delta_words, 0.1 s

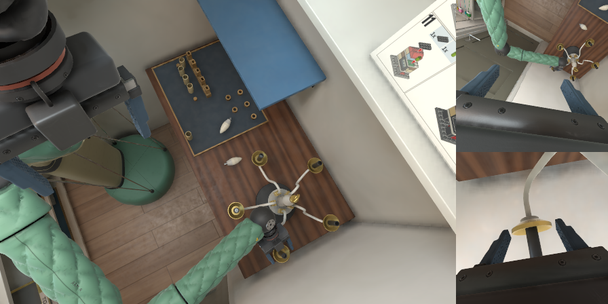R 229 1026 -148, 43 65 -62, 83 -1 56, 80. L -145 283 67, -3 96 -29, 77 20 61, 110. Base. Camera 1215, 2 97 24, 100 -2 0

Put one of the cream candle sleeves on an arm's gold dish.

R left 3 up 10 away 4 L right 0 tipaway 0 B500500500
